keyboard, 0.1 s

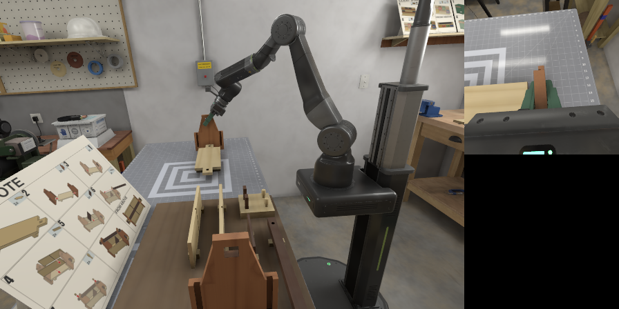R -150 305 1187, -64 77 -4, -6 0 100, 15. Base. Camera 453, -2 38 93, 100 5 0

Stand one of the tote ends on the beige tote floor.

> d1 s9 x15
